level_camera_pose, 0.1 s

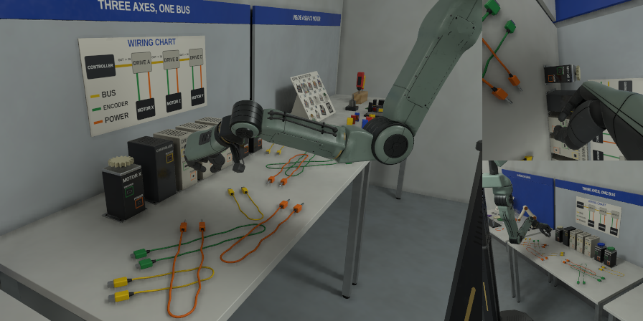R -96 367 1006, 7 72 69, -99 -2 13, 2, tips 20 40 147, 22 69 147, 8 52 87, -14 48 78. Base. Camera 521, 0 32 95, 100 0 0
R476592502507572569401498513002t500500500i500500500m500500500r500500500 B500500500

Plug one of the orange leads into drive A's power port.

R472601491501566575400498503015t499492502i499511503m500500502r500500502
